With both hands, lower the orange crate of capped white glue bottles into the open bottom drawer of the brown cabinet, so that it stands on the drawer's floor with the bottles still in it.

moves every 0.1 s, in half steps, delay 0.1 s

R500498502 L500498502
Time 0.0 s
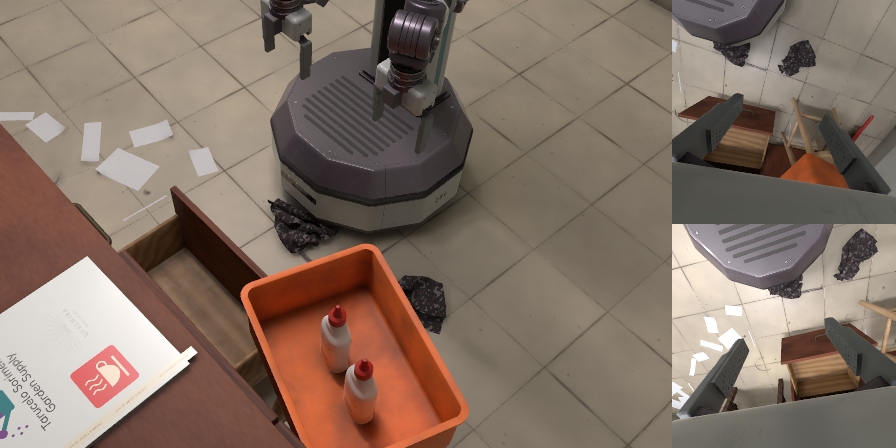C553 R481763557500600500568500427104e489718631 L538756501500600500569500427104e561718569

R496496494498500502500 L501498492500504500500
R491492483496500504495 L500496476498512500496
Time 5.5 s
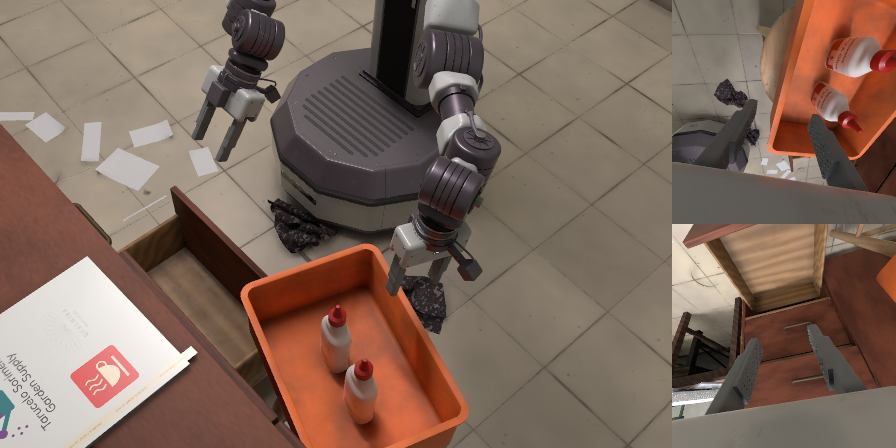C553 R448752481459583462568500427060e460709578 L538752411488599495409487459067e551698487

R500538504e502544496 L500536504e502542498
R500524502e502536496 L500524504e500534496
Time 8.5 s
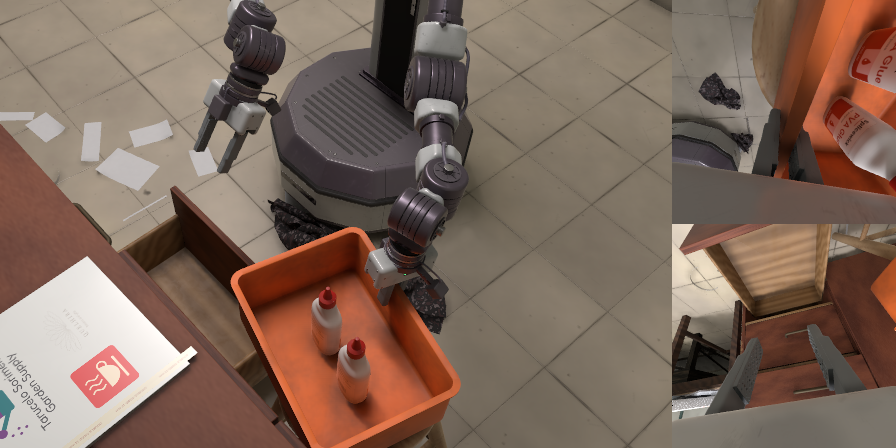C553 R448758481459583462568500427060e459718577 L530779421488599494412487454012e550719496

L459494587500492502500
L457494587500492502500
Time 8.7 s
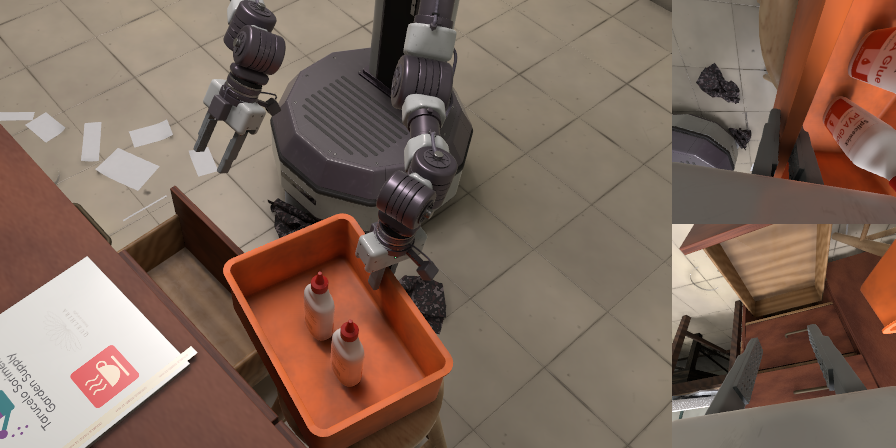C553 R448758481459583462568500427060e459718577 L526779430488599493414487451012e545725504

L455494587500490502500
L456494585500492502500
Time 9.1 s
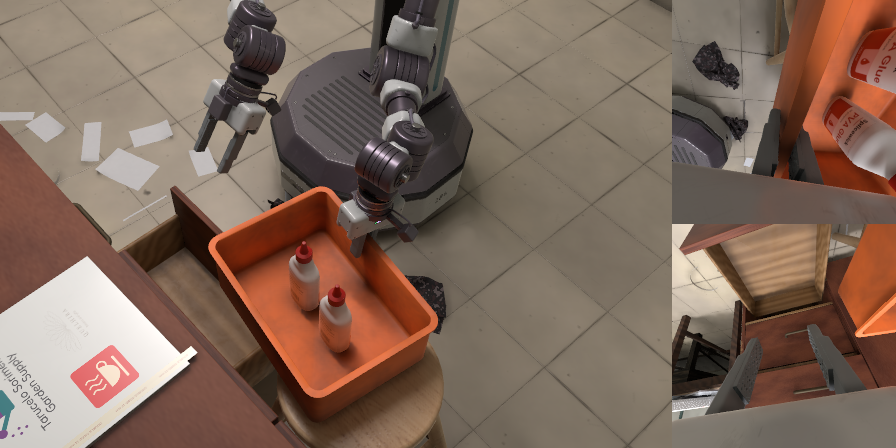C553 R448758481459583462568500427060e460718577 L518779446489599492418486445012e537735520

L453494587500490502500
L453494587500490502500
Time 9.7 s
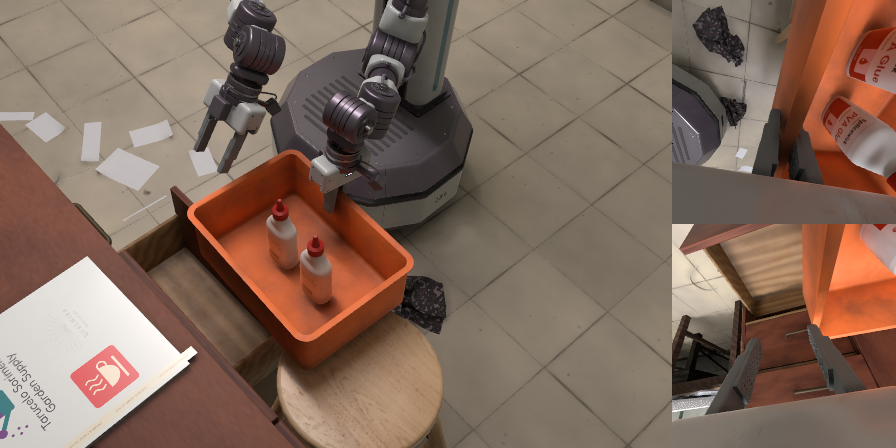C553 R448758481459583462568500427060e460718577 L505779471490599489425485436012e534742543

L470494554502494502500
L479494543500496502500
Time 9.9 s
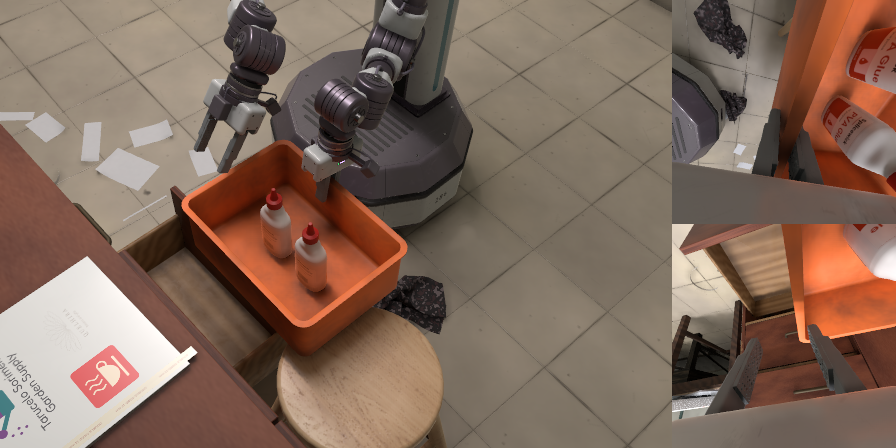C553 R448758481459583462568500427060e460718577 L502779477490599489427485433012e534744548

L488496525
hold
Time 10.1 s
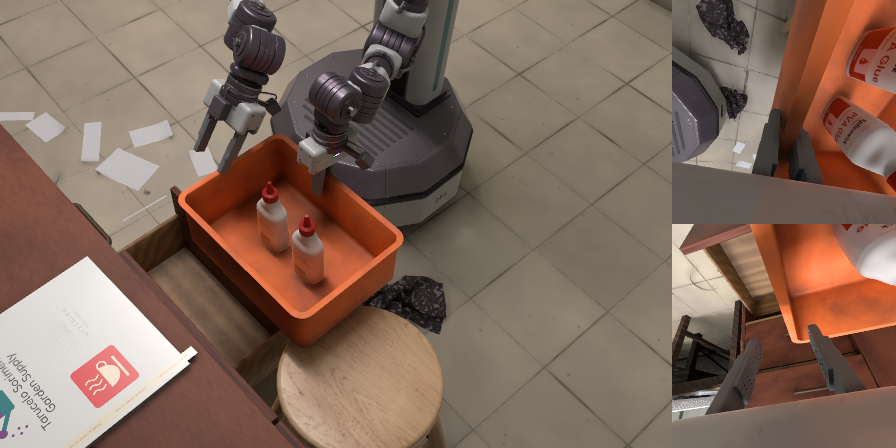C553 R448758481459583462568500427060e460718577 L500779481491599489428486432012e535744550

L498494502502500504500
hold
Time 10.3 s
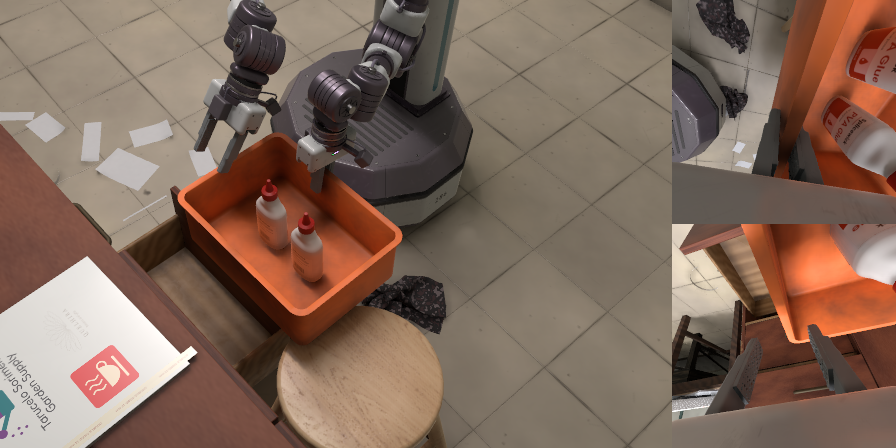C553 R448758481459583462568500427060e460718577 L500779482490599489428486432012e535744551

hold
hold
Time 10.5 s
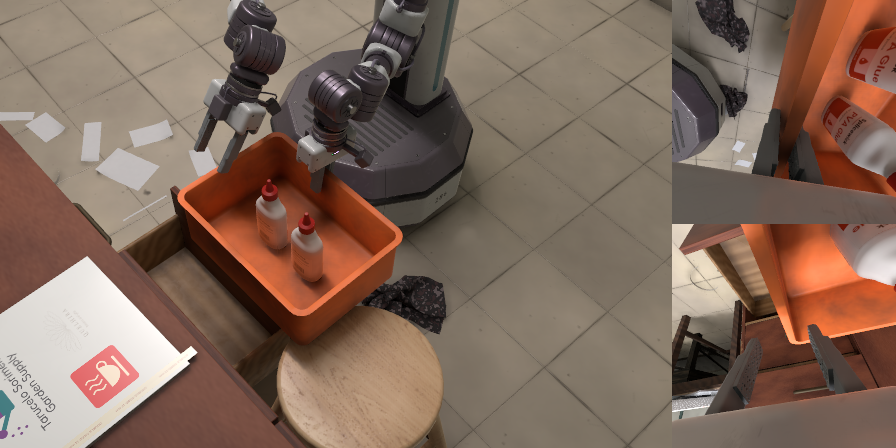C553 R448758481459583462568500427060e460718577 L500779482490599489428485432012e534744552

R508516505502500496495
R518536507505500492487
R525556510509500489500
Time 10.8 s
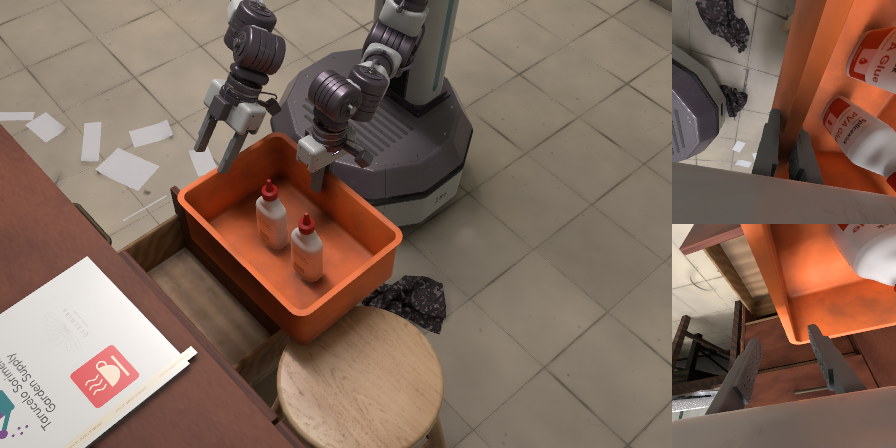C553 R448759481460583462568500427060e460718577 L500779482490599489428485432012e534744552

R523556512509500489500
R517540509507500492500e509496493
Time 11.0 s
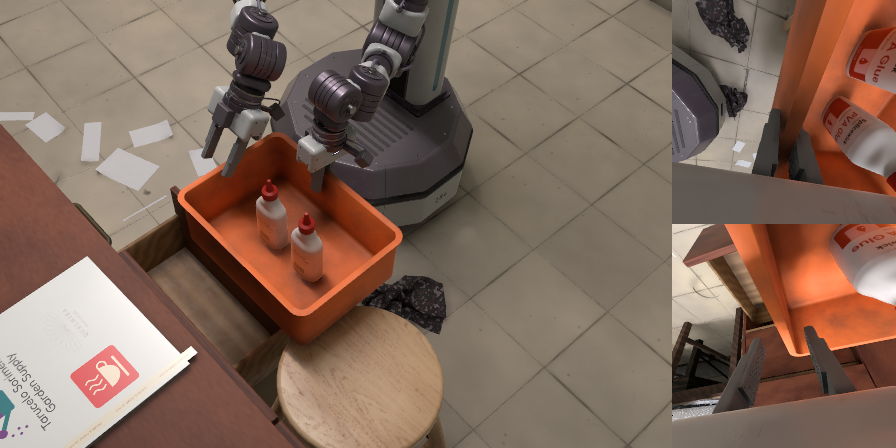C553 R451765481463586465568500427047e463719577 L500779482490599489428485432012e534744552

Re490488493
Re485482491
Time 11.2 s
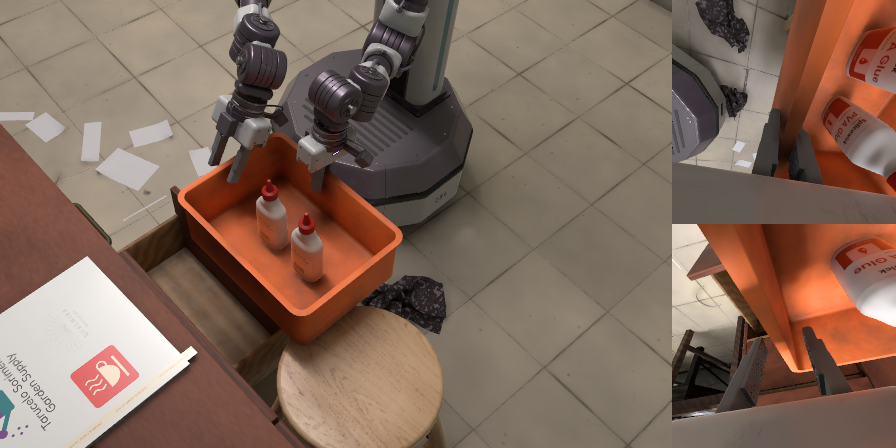C553 R453770482466588467568500427047e464719577 L500779481490599489428485432012e534744552

R500500504500500498487e489484491
R508520507504500494500e499490492
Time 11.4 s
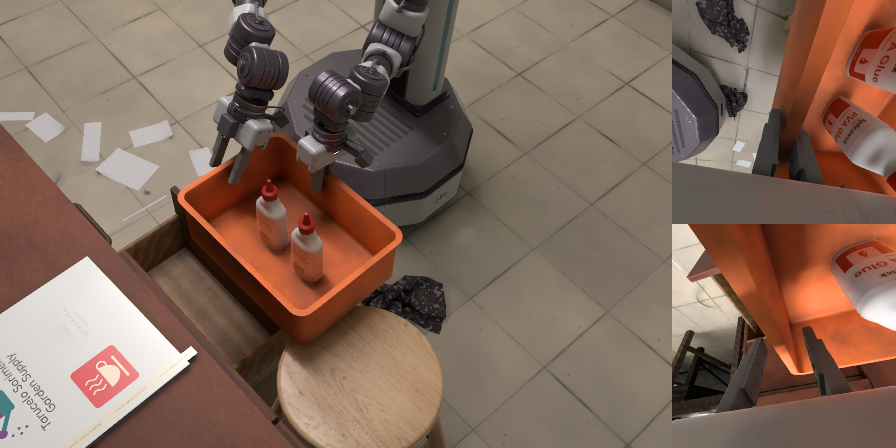C553 R453770482465588467568500427047e462718576 L500779481490599489428485432012e534744552

R515542511507500490500e511496493
R515536511e509496493
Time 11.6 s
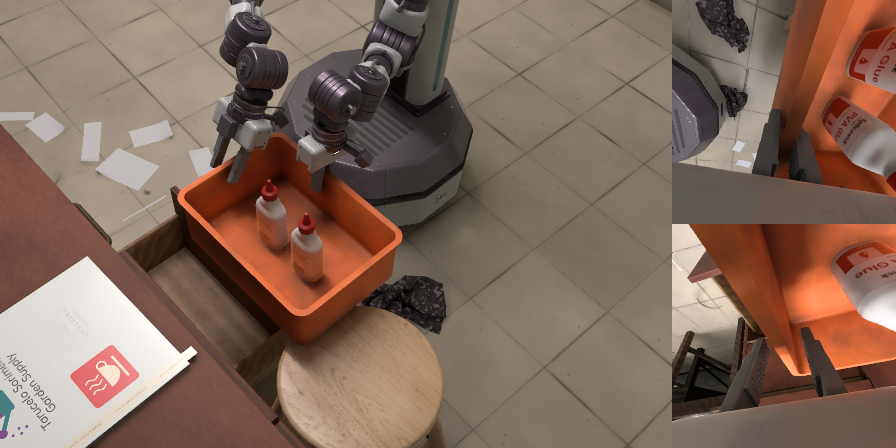C553 R453771483466589468568499427039e462717575 L500779481490599489428485432012e535744551

R508514507502500496500e499490492
R502500504500500500482e493486489
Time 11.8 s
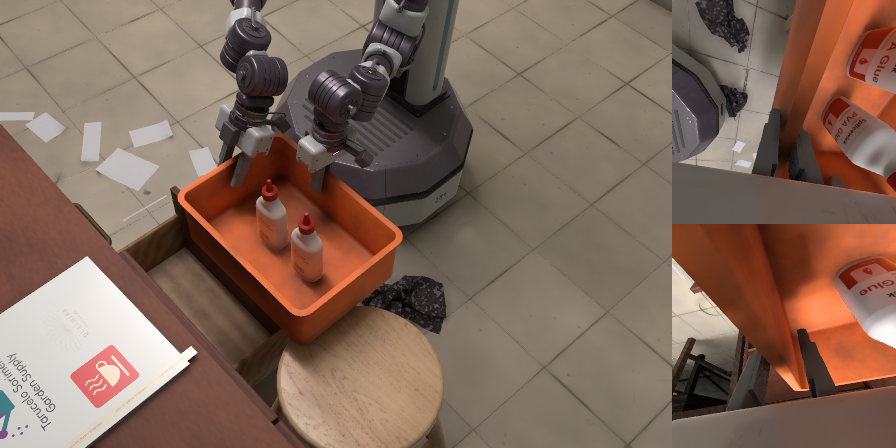C553 R455776484469590470568499427034e463717575 L500779481490599489428485432012e535744552

R504510506502500498500
R507520509504500494500
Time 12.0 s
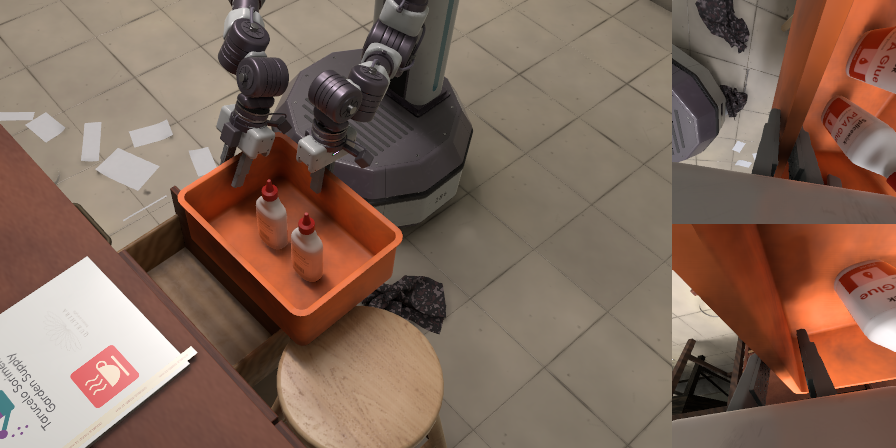C553 R455777484469590470568499427029e462716574 L500779481490599489428485432012e535744552

R507520509
hold
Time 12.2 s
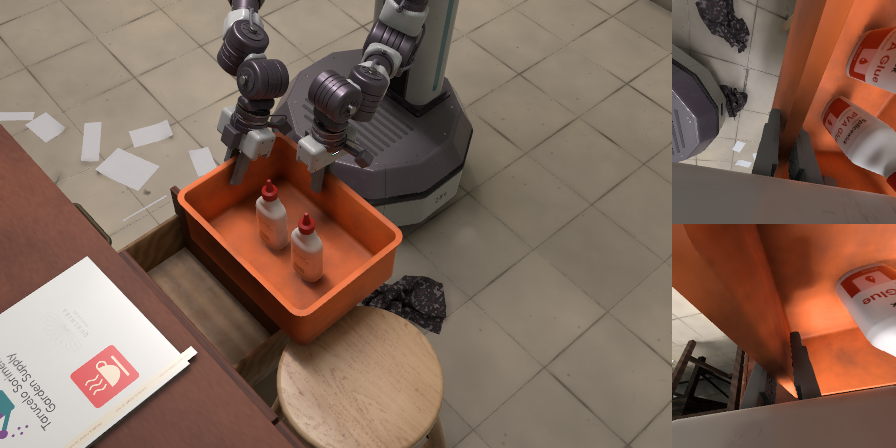C553 R456779484471591472568499427016e463715574 L500779481490599489428485432012e535744552

R502498502
R502496502500500500484
